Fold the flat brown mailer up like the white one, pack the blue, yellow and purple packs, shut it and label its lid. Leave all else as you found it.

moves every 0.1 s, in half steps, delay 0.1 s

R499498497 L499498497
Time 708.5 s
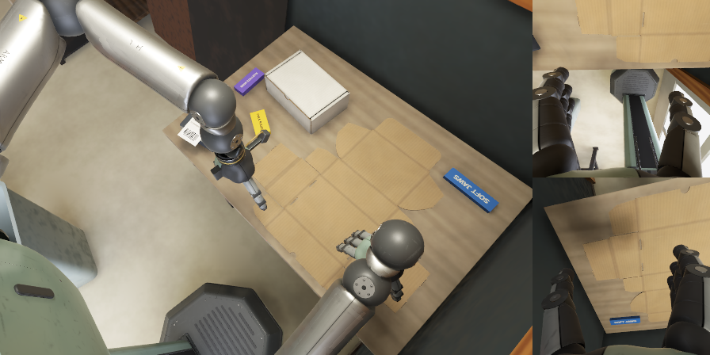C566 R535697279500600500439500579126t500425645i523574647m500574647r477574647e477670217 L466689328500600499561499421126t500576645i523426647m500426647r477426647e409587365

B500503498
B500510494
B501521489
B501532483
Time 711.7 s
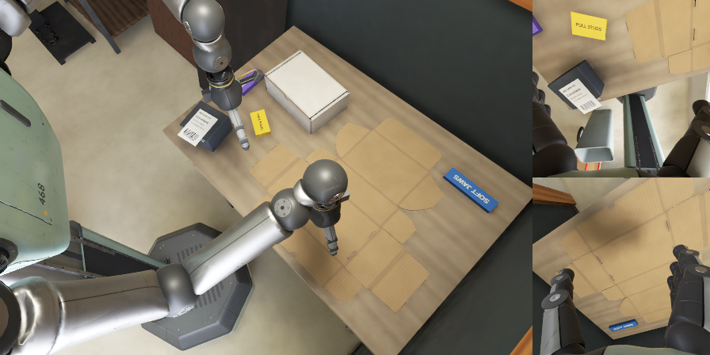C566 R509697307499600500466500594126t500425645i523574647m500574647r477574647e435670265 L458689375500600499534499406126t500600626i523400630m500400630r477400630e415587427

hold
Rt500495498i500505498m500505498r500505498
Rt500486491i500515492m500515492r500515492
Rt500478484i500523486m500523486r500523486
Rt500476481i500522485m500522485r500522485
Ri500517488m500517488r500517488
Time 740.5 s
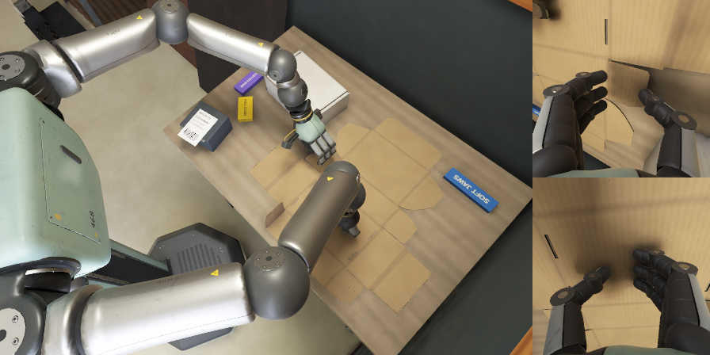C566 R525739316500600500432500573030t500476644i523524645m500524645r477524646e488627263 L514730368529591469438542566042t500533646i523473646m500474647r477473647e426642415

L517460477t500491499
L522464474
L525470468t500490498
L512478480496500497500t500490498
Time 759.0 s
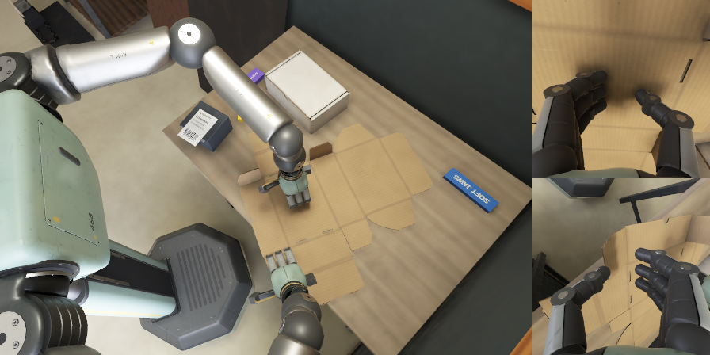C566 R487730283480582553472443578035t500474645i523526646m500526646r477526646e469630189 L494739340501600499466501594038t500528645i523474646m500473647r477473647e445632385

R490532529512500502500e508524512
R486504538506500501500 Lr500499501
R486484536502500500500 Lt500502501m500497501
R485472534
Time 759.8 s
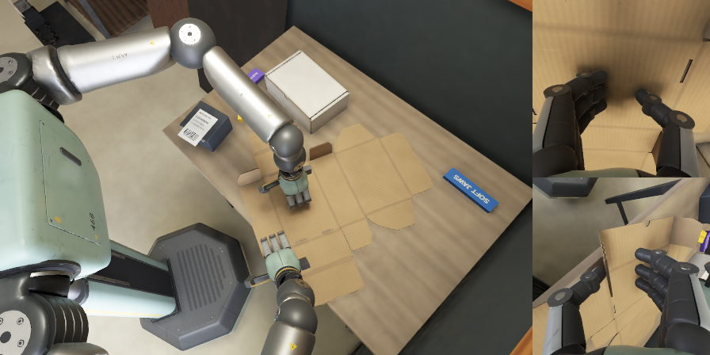C566 R482725298479579558473439574038t500471645i523526646m500526646r477526646e473631194 L494739340501600499466501594038t500528645i523474646m500473646r477473647e445632385

R481492553 Lm500498501
R481506551
R482516545t500502500e523512539
R486524538e519510535 Lt500502501
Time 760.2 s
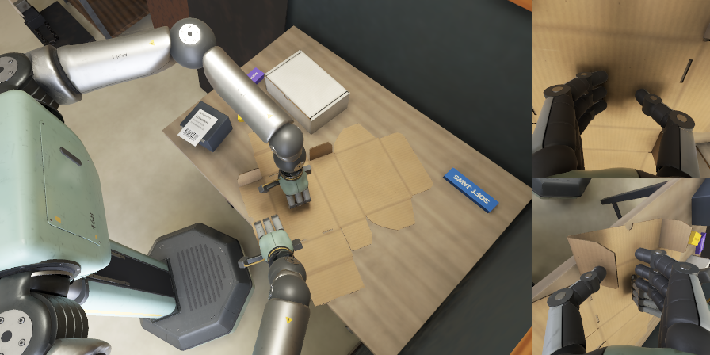C566 R478726308479579557473439574038t500471645i523526646m500526646r477526646e478633202 L494739340501600499466501594038t500528645i523474646m500473647r477473647e445632385

R487530532 Li500495502r500499501
R491530525t500502500
R494526517
R496520509
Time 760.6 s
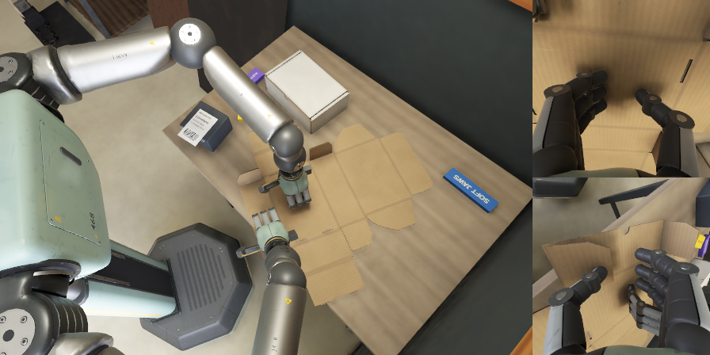C566 R476732314479579558473439574036t500473645i523526646m500526646r477526646e480637208 L494739340501600499466501594038t500528645i523474647m500473647r477473647e445632385

R499510504
Rt500499500 Li500494501m500498501
Lr500499500
Rt500497500
R501490496t500497501 Lm500499501
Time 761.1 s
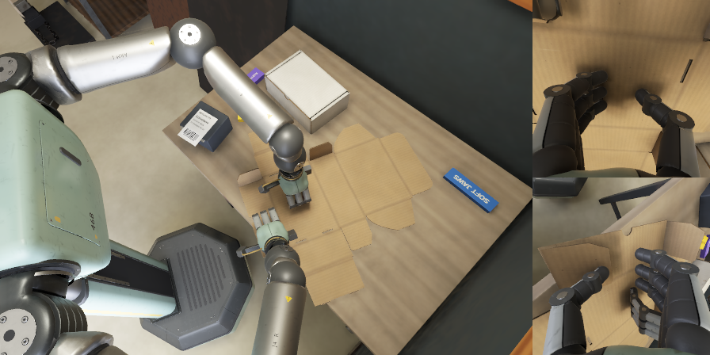C566 R476733314479579558473439574034t500474644i523526646m500526646r477526646e480637209 L494739340501600499466501594038t500528645i523474646m500473647r477473647e445632385

R505472487t500496501 Lt500502501
R510460471 Li500494502
R516458454t500497501
R520470443
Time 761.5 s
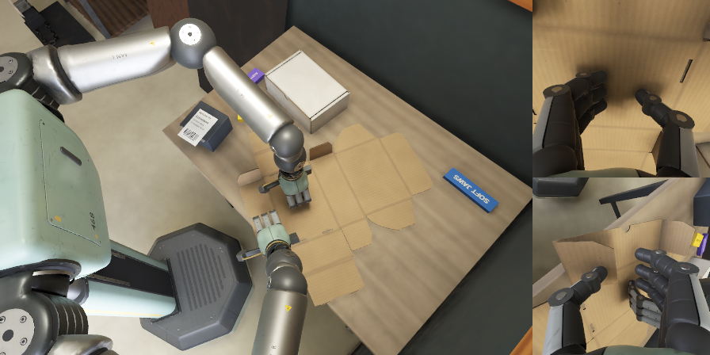C566 R478726308479579558473439574037t500471645i523526646m500526646r477526646e477633201 L494739340501600499466501594038t500528645i523473646m500473647r477473647e445632385

R523488437t500499500e472484455 Lr500500501
R533500439496500499500t500501499e480484469
R548496445491500496500e493478486
R564496466487500495500
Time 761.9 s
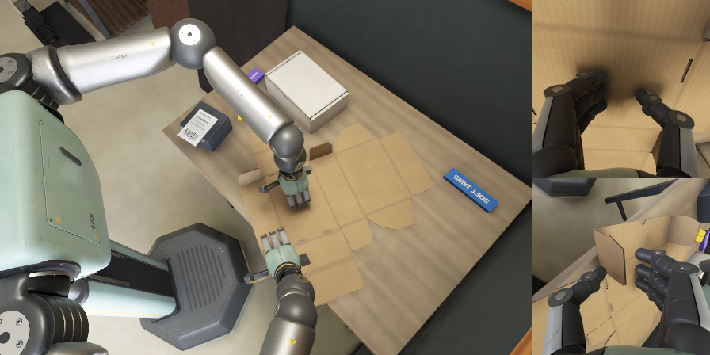C566 R486724294480581555472441576038t500471645i523526646m500526646r477526646e472629194 L494739340501600499466501594038t500528645i523474647m500473647r477473647e445632385

R584502497486500497500 Lm500499501
R594508517488500498500
R599510525491500496500
R598510522491500496500
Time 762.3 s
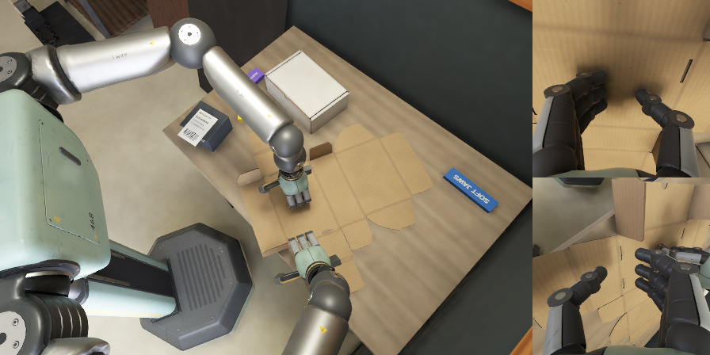C566 R506726295482586549471448581037t500472645i523526646m500526646r477526646e480628205 L494739340501600499466501594038t500528645i523474647m500473647r477473647e445632385

R598508522491500496500e538494583 Lr500499500
R598508522491500496500e536492591
R598510522491500496500
R587516522493502496500
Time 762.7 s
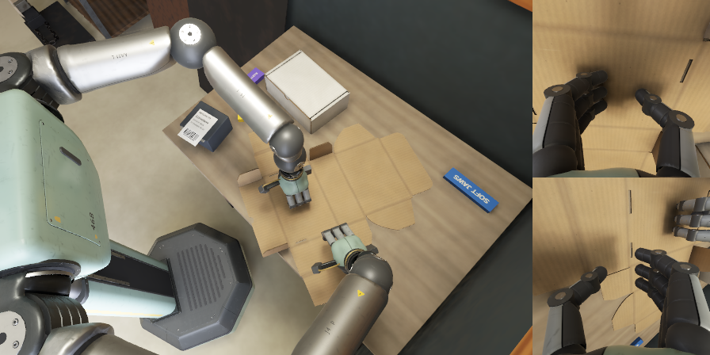C566 R527728299484589543470454584037t500472645i523526646m500526646r477526646e487627224 L494739340501600499466501594038t500528645i523474647m500473647r477473647e445632385

R571526521493502496500
R546534514495500497500
R518536510 Lm500500501
R500528508
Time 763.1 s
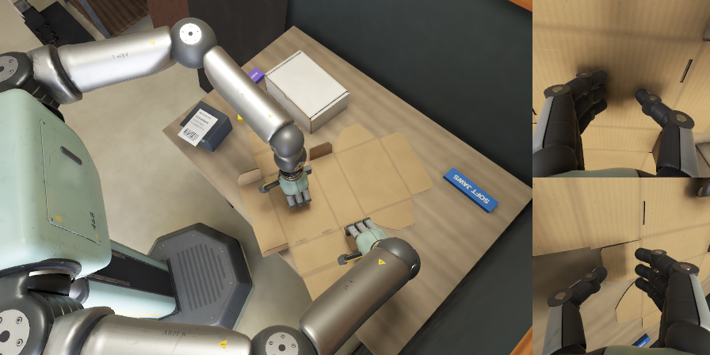C566 R538735303485591540469457585037t500472644i523526646m500526646r477526646e489632239 L494739340500600499466501594038t500528645i523474647m500473647r477473647e445632385

R494512511
R495502515 Li500493502
R495500515
R493500515
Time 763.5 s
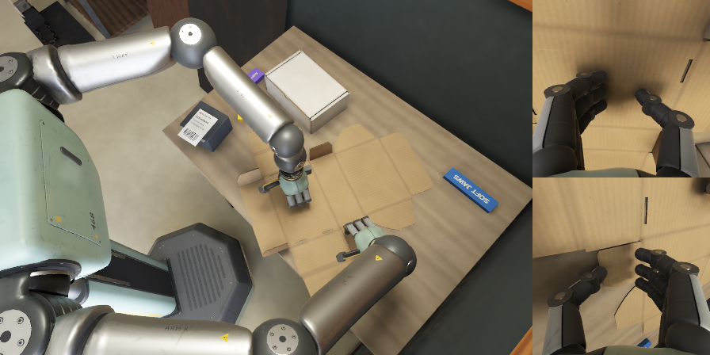C566 R538736305486591539469458585038t500471644i523526646m500526646r477526646e489633240 L494739340501600499466501594038t500528645i523474647m500473647r477473647e445632385

R493500515 Li500493501
R493498515t500503500
R493496513
R493490513t500506500
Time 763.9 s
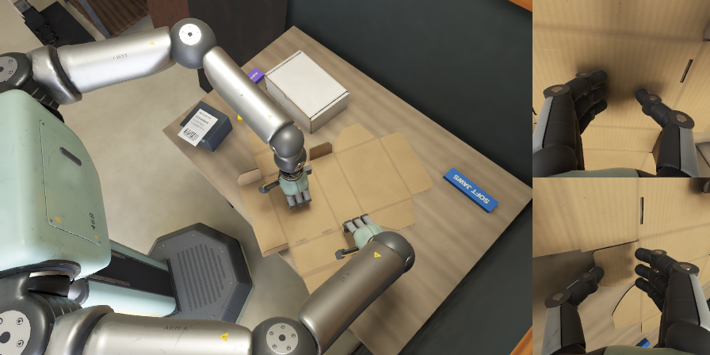C566 R537735306486591539469459586042t500466645i523526646m500526646r477526646e489633241 L494739340500600499466501594038t500529645i523473647m500473647r477473647e445632385

R493478513502500500500t500508500 Lt500501500
R493466515t500510499 Lm500499500
R492460519t500512499
R489460524t500513498
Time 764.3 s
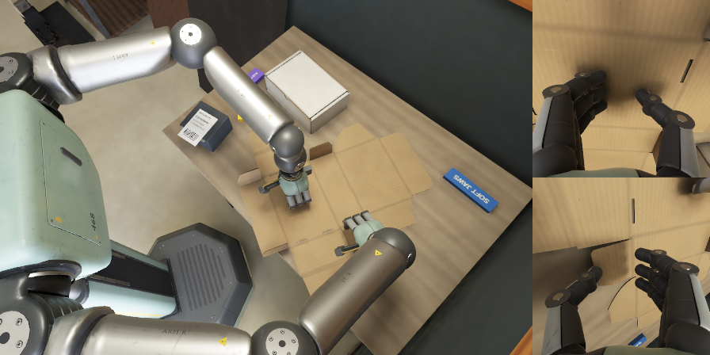C566 R537730307486591539469459586043t500465646i523526646m500526646r477526646e490629239 L494739340501600499466501594038t500529645i523472646m500474646r477474646e445632385

R486460530t500514498 Li500495502
R484466536t500514497 Lm500499501
R482474539t500514497 Lt500500501r500499500
R487482522505498503500t500512497
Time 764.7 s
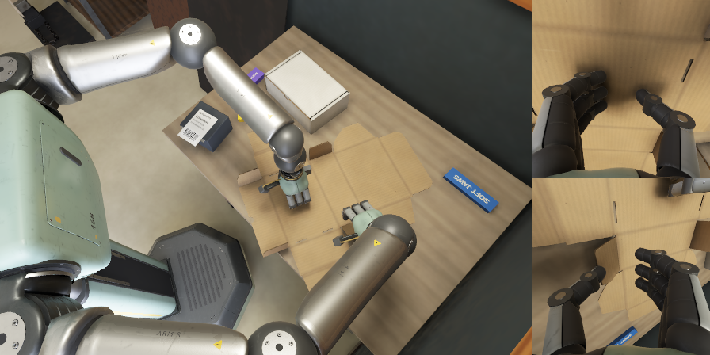C566 R535722311487591539469459586037t500471645i523526646m500526646r477526646e490626239 L494739340501600499465501594038t500529645i523472646m500474646r477474646e445632385

R500490488511498504500 Li500496502
R515504456515500505500t500502500
R521524439517502508500t500494501
R517548448517500508500t500492502
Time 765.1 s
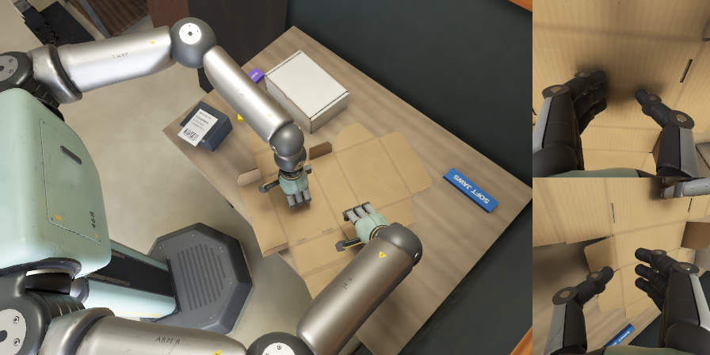C566 R537723306483587547471450581029t500480643i523526646m500526646r477526646e489628233 L494739340500600499465501594037t500528645i523472647m500473647r477473646e445632385

R510564471517500506500 Lr500501500
R500558500515500505500t500495501 Li500497501
R490532527511500504500
R486504540508500502500
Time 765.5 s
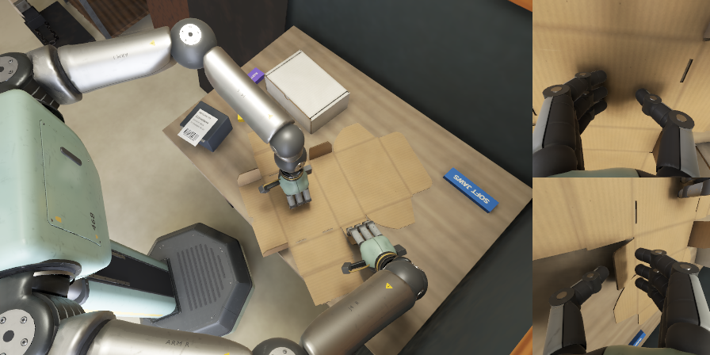C566 R538733304479580556473440575036t500473645i523526646m500526646r477526646e488638235 L494739340500600499465501594037t500529645i523472647m500474647r477473646e445632385

R484486540e501494506
R487470534 Li500498502
R487462532
R484464538
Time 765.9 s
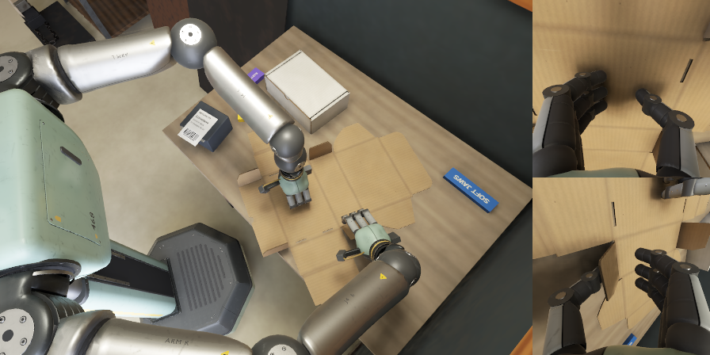C566 R535728312479579558473439574037t500471645i523526646m500526646r477526646e488635234 L494739340500600499465501594037t500529645i523473647m500474647r477474646e445632385

R482470545 Lt500499500
R481482551
R481494551 Lm500498501
R482506549 Li500498501
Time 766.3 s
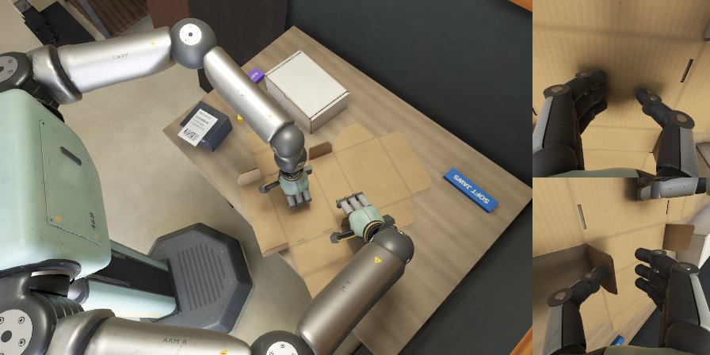C566 R531724322479579558473439574038t500471645i523526646m500526646r477526646e489634237 L494739340500600499465501594037t500529645i523473647m500474647r477474646e445632385

R482516547t500502500
R484524540 L495518503
R487530532 Li500499501
R491532525t500502500 Lt500498499
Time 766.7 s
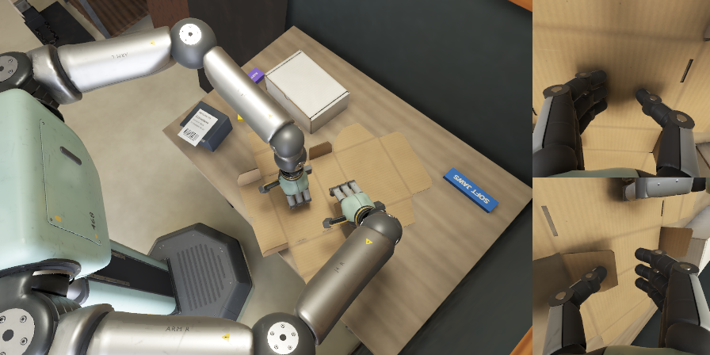C566 R528729331479579558473439574037t500472645i523526646m500526646r477526646e489638244 L494739340500600499465501594037t500529645i523473647m500474647r477474646e445632385

R492528517 Lm500498500
R496518509
R497510504 Lt500498500m500497501
Rt500499500
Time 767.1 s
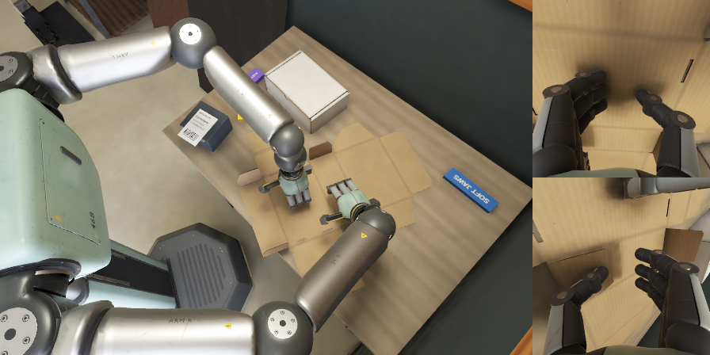C566 R527733333479579558473439574034t500474645i523526646m500526646r477526646e488641246 L494739340500600499465501594037t500529645i523473646m500474646r477474646e445632385

R498502502t500498500
Rt500497500
R500490498 L495518503t500497500i500500502
R502472488t500496501 L495520503r500500501
R510460471 L495522503
R516460454t500497501 L495524503m500497501
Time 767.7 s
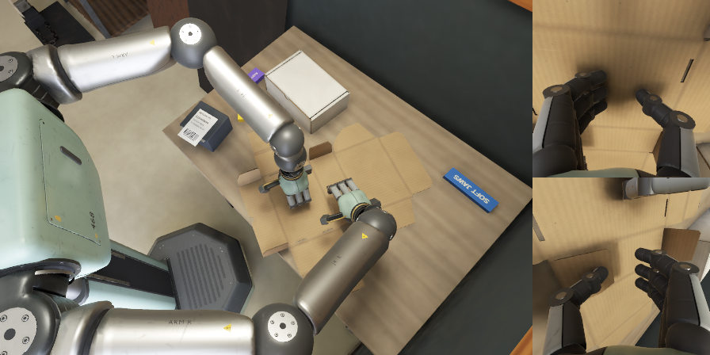C566 R528729331479579558473439574036t500472645i523526646m500526646r477526646e489638243 L494739340500600499465501594037t500529645i523473647m500474647r477474647e445632385

R522470443e504472470 L495526503
R523490437t500500501 L495528503r500499500
R522498431496500499500t500501500 L495530503i500500501
R518498422490500498500 L495532503
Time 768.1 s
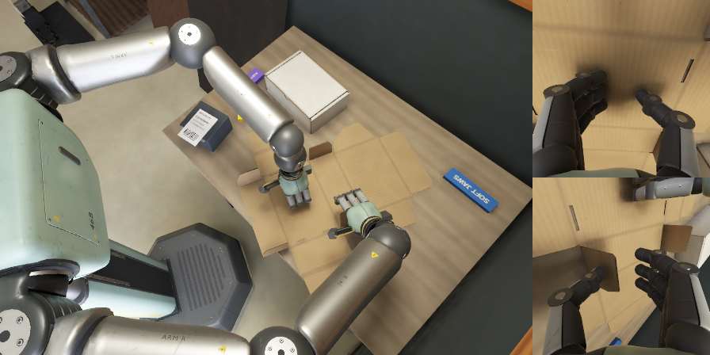C566 R532725318479579557473439574038t500470645i523526646m500526646r477526646e489633235 L494739340500600498465502594038t500529645i523473647m500474647r477474647e445632385

R505496417487498495500
R484504409487498495500 Lt500496501
R469508404487500495500 L495532505i500501502m500496501
R465512403489500496500
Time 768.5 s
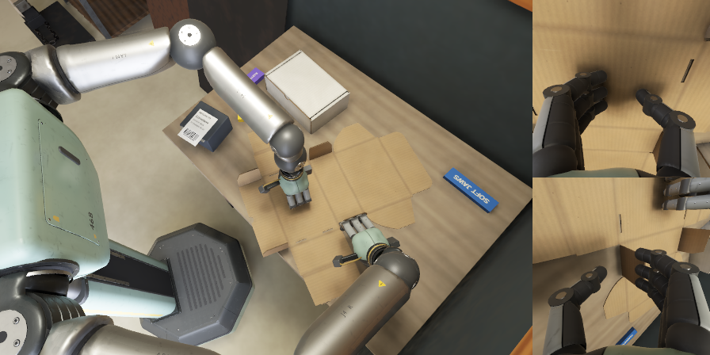C566 R532725298482585550470447579037t500471645i523526646m500526646r477526646e486629221 L494739340500600499465501594038t500529645i523473646m500474646r477474646e445632385

R465512405488500498500e475480432 Lr500499501
R466512407486500497500 Lt500496500
R470518420488500498500 Lr500498501
R477532444492500498500
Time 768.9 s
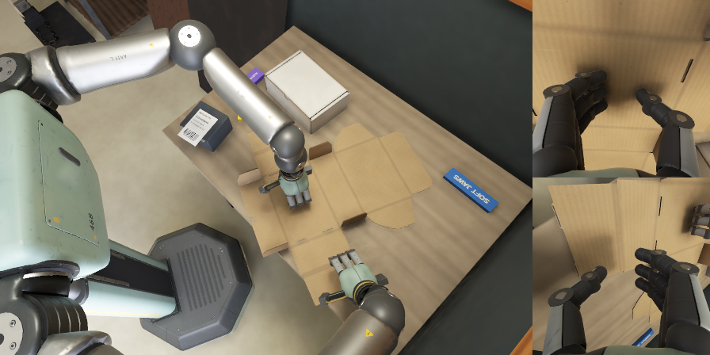C566 R524728277485589542469455584037t500471645i523526646m500526646r477526646e480625206 L494739340500600499465501594038t500529645i523473647m500473646r477474646e445633384

R484538468
R494538491 Lt500495500
R497528505498500500500 Lm500497501
R497512516
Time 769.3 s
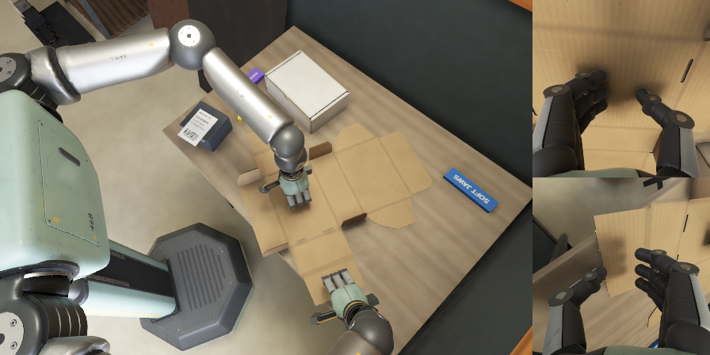C566 R521736271485590540469457585037t500471645i523526646m500526646r477526646e479629205 L494739340500600499465501594038t500529645i523473647m500473646r477474646e445633385

R494502517
R495500515 Li500502501
R495500515 L495534503
R495500515
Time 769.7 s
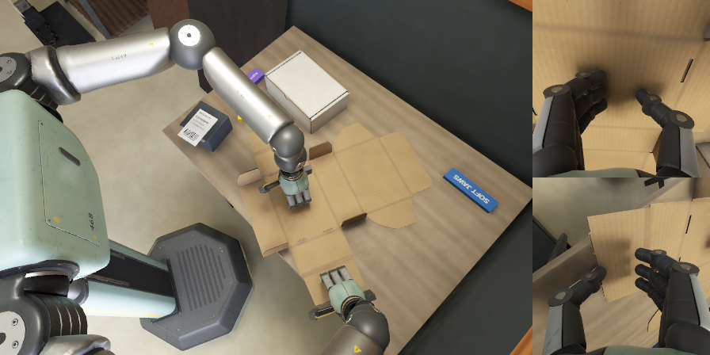C566 R520736273486591539469459585039t500470645i523526646m500526646r477526646e480629206 L494739340500600499465501594038t500529645i523473647m500473647r477474647e445633385

R495500515t500504499
R495498513
R495490513t500507499 Lt500494499r500497501
R495476515t500509498
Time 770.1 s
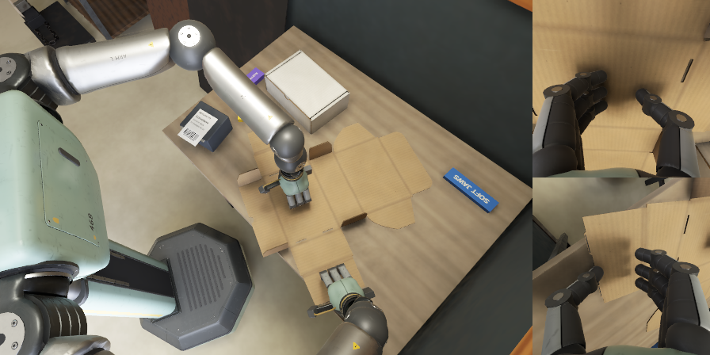C566 R520735274486591539469459586043t500466646i523526646m500526646r477526646e480628206 L494739340500600499465501594038t500529645i523473647m500473646r477474646e445633384

R494464517t500511498
R494456521t500513498
R490454529500498500500t500515498 Li500502501
R486454538494498499500t500516497e508472510 Lm500497502
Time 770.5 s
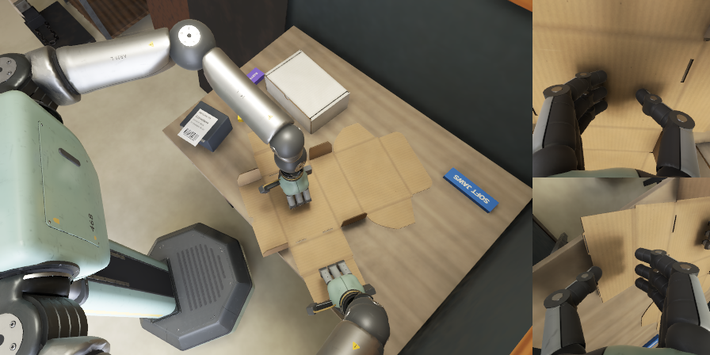C566 R519727276487591538469459586044t500465646i523526646m500526646r477526646e479624204 L494739340500600499465501594038t500529645i523473646m500473646r477474646e445633385

R482460549487500495500t500516497e512470529
R479470561479500494500t500516497e522470550 Lt500493499r500496501e502516488
R476482567475498493500t500515497e529474569
R475494570473498490500
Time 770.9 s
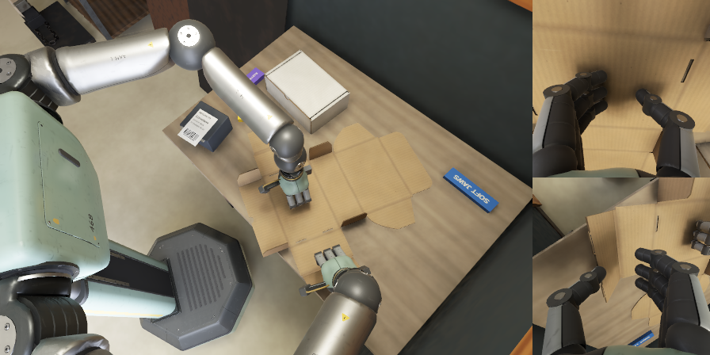C566 R516719285491596525467473591034t500474644i523526646m500526646r477526646e484617215 L494739340500600499465501594038t500529645i523473647m500473647r477474647e445632385

R486494538483500494500t500506499
R507478485504500503500t500499501
R526486436521500508500t500492502 Li500503501
R533516409529500510500t500490502 Li500504501r500497501
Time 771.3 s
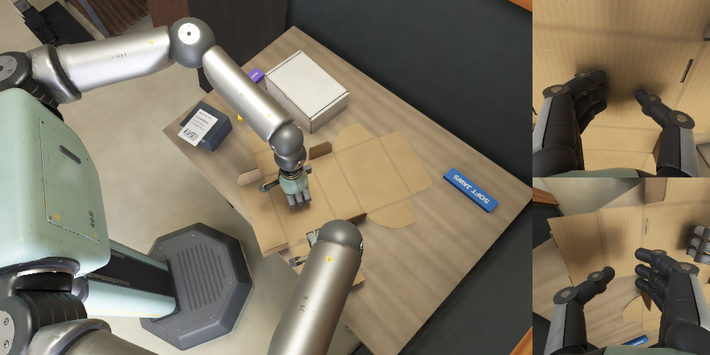C566 R515716288493598519466479592027t500482643i523526646m500526646r477526646e483616213 L494739340500600498465502594038t500528645i523472647m500472647r477473647e445632385

R533548409530500512500 L495532503
R529570428532500513500e479548455 L495530505t500495500
R516572462534500513500e488550479 L495526505r500497501
R503560496534500511500 L495524505t500496500
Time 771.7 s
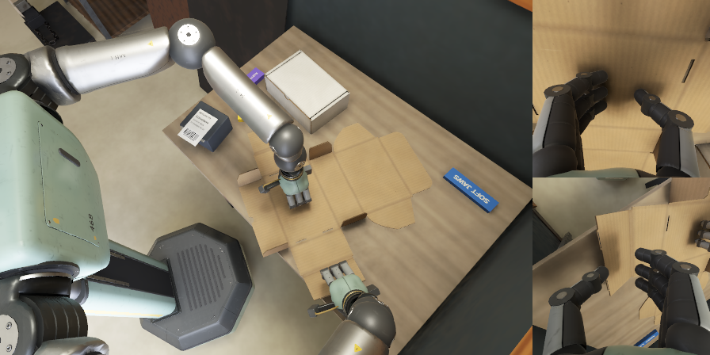C566 R521725272485591539469458585035t500473644i523526646m500526646r477526646e478623203 L494739339500600498465502594035t500527645i523474647m500474647r477473647e445632385

R491538525532502511500 L495522505t500497500
R482512547529502510500 L495520505
R481488553523500509500 L495518505t500498500m500497501r500498501
R482468545517500506500 Lt500499500i500503500
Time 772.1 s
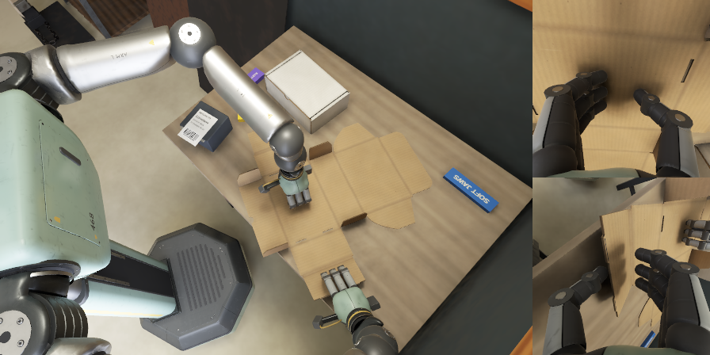C566 R519733276478577560473437573036t500473644i523526646m500526646r477526646e477633202 L494739340500600498465502594035t500526645i523473647m500474647r477473647e445632385

R486450540512500502500
R484434536
R483426543 Lt500501500
R481432553 Lm500496501
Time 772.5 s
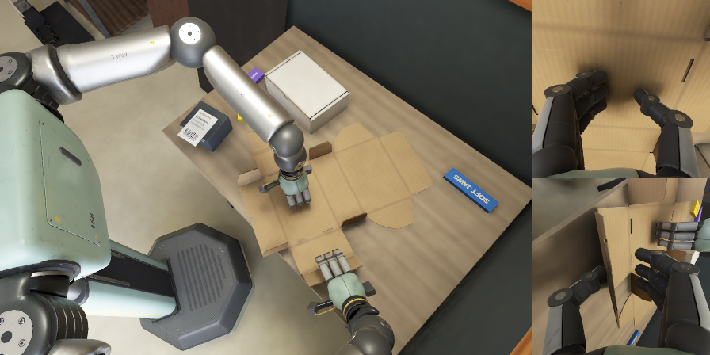C566 R516721285476571566475430566038t500471645i523526646m500526646r477526646e476630199 L494739340501600498465502594035t500526645i523473647m500474647r477473647e445632385

R477440563t500501500e506478509
R476452567e511482517 Lt500501500r500498500
R474466568e514492521 Li500502500m500496500
R473478570e515498528 Lt500502500
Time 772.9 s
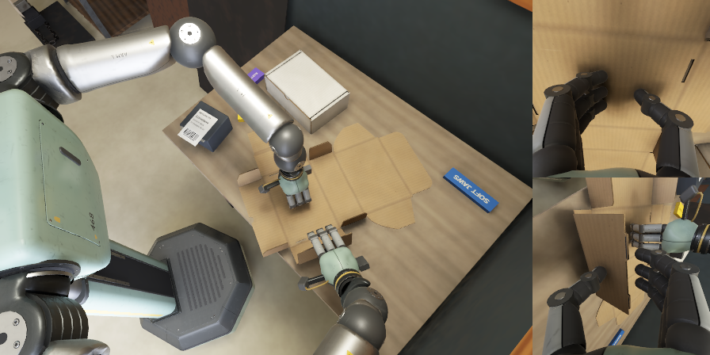C566 R511709299476571566475430567038t500471645i523526646m500526646r477526646e477627201 L494739340501600498465502594035t500527645i523474647m500474647r477473647e445632385

R473488572
R473498572 Lt500502501m500496501r500499501
R478504555t500502500 Lt500502501
R488502526 Lt500503501
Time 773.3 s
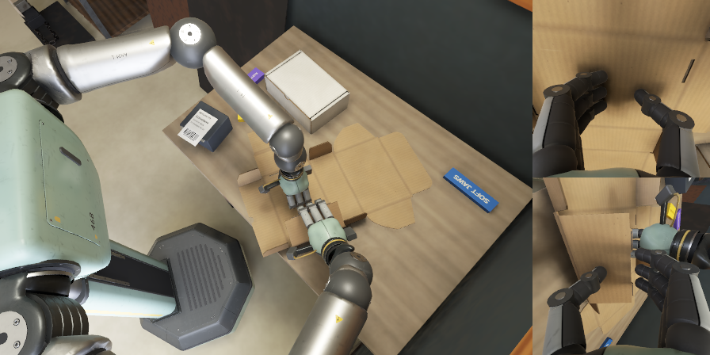C566 R505707314476571566475430567038t500471645i523526646m500526646r477526646e481628208 L494739339501600498465502594036t500527644i523474646m500473646r477473646e445632385

R497500505 Lm500497501
hold
hold
Lt500504501m500497501
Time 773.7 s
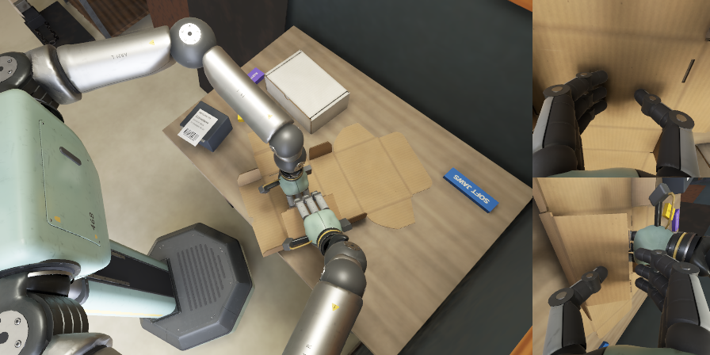C566 R505707315476571566475429566036t500473645i523526646m500526646r477526646e481628208 L494739339501600499466502594036t500527644i523474646m500473646r477473646e445632385

Lt500504502
R499504504t500500501
Li500501501
Rt500499501 Lt500505502
hold
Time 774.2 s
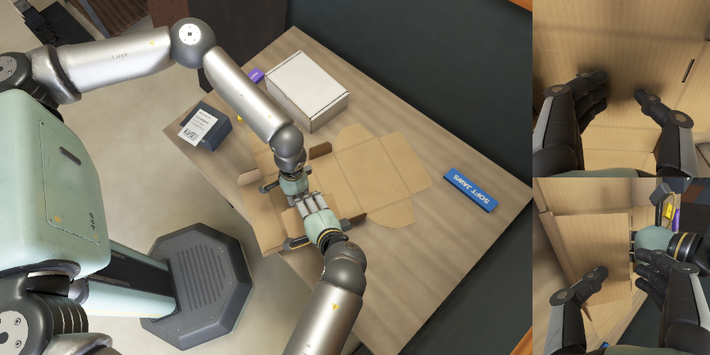C566 R505707316476571566475429566035t500473645i523526646m500526646r477526646e481628208 L494739339501600499466501594037t500527645i523474647m500473647r477473647e445632385

Rt500498500 Lm500498501
R502500498t500502500i500499500m500499500r500499500 Lt500506501
R518502481498500500500t500503500i500496500m500496500r500496500
R538502463494500499500t500507498i500497500m500497500r500497500
R562502456489500496500t500515495i500493499m500493499r500493499 Li500500501m500498501
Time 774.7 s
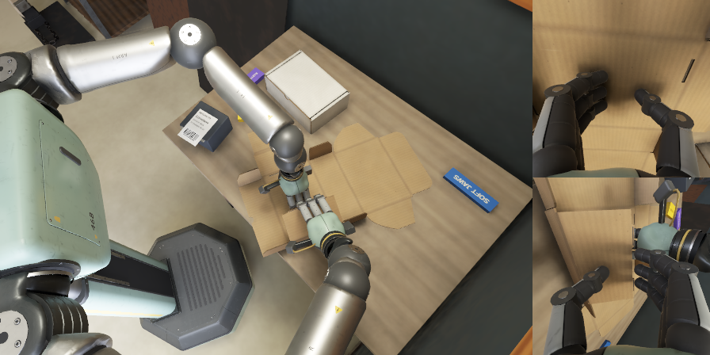C566 R509708311476572565475431568030t500476645i523524646m500524646r477524646e481627208 L494739339501600499466501594037t500527645i523474647m500473647r477474647e445632385

R578502459483500492500t500523491i500489497m500489497r500489497
R594500479471500490500t500516494i500492498m500492498r500491498e531458578 Lt500506501i500499500m500498501
R600500502462500488500t500491503i500502501m500502501r500502501
R580508529453500488500t500484506i500506502
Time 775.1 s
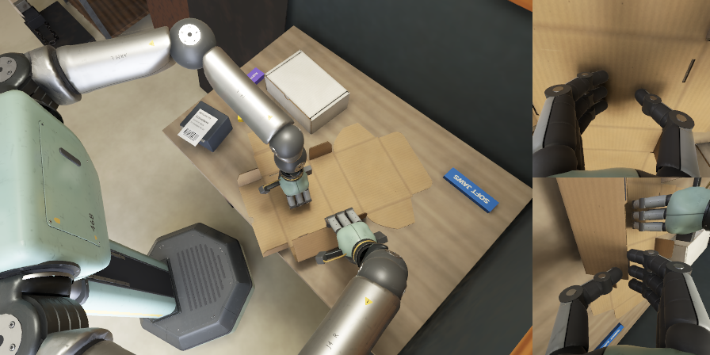C566 R529708305481585550471447580007t500492639i523517645m500516645r477516645e487620223 L494739339501600499465501594037t500528645i523475646m500473647r477474647e445632385

R548522545447498489500t500481506i500506502 Lt500506502r500497501
R526528552445498489500t500490503i500503501 Li500498501
R511532555449498491500t500496501 Lm500499501
R501548545460498494500 Lt500507502
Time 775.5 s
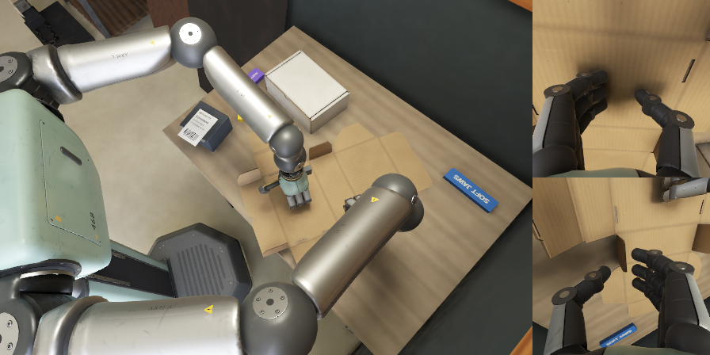C566 R537714314486598514467482593029t500476645i523522647m500522647r477522646e488617261 L494739339501600499466501594037t500527645i523474646m500473647r477474647e445632385

R497562532473498494500
R497564516
R499552506496500499500
R498532500498500500500 Lt500508502
